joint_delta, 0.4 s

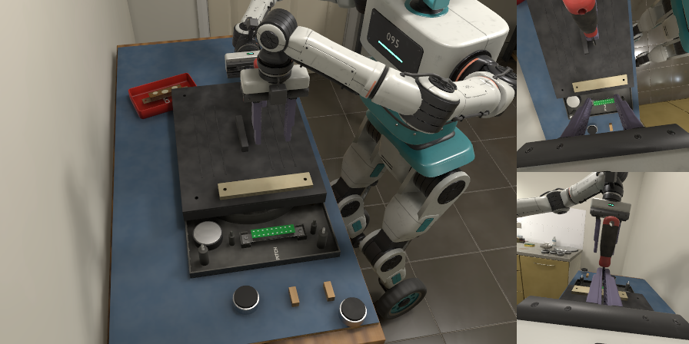R joints 66 61 -74 112 -20 25 -83, 486 -39 244, 27 96 -6, 96 -27 0, 5. L joints 113 18 -90 65 -73 105 -57, 528 109 271, 0 0 -100, -96 28 0, 54. Torso joints 364. Base. Camera 901 807 1020, -30 -61 -74, -90 43 1

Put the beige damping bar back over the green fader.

R423650591506586644438495 L443512514545458468191514 B500500500
